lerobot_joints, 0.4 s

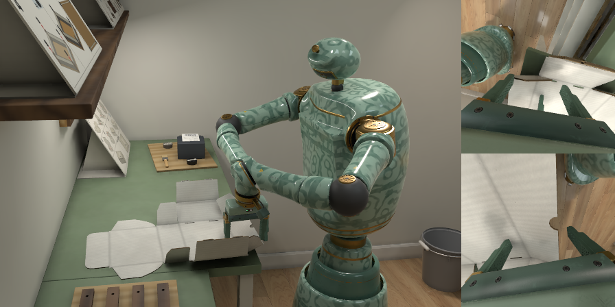R joints 88 2 -100 92 94 -74 23, 417 124 14, 4 31 -95, -100 -1 -5, 110. L joints 89 54 -88 115 114 -96 -1, 450 212 71, -1 -14 -99, 100 0 -1, 91. Torso joints 263. Base. Camera 819 1412 766, -24 -91 -33, -97 25 2
{"right_j1.pos": 87.9, "right_j2.pos": 1.9, "right_j3.pos": -99.9, "right_j4.pos": 91.5, "right_j5.pos": 93.9, "right_j6.pos": -73.7, "right_j7.pos": 22.6, "right_grip.pos": 100, "left_j1.pos": 88.8, "left_j2.pos": 54.1, "left_j3.pos": -87.5, "left_j4.pos": 114.7, "left_j5.pos": 114.2, "left_j6.pos": -95.6, "left_j7.pos": -0.9, "left_grip.pos": 83, "t1.pos": 262.9, "forward.pos": 0.0, "left.pos": 0.0, "turn_left.pos": 0.0}

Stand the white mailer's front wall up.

{"right_j1.pos": 86.6, "right_j2.pos": 1.5, "right_j3.pos": -99.7, "right_j4.pos": 88.9, "right_j5.pos": 96.9, "right_j6.pos": -73.5, "right_j7.pos": 19.7, "right_grip.pos": 99, "left_j1.pos": 91.0, "left_j2.pos": 49.0, "left_j3.pos": -86.3, "left_j4.pos": 105.6, "left_j5.pos": 117.0, "left_j6.pos": -97.8, "left_j7.pos": -3.8, "left_grip.pos": 82, "t1.pos": 261.9, "forward.pos": 0.1, "left.pos": 0.0, "turn_left.pos": 0.0}
